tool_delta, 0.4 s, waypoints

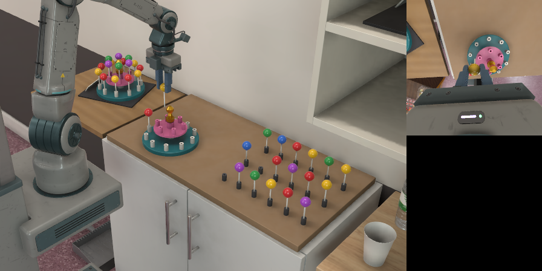R -116 789 1545, -1 100 2, 73 2 -68, 26. Base. Camera 976, 1 53 85, 100 -1 0

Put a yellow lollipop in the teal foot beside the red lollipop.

R498481535501499500495
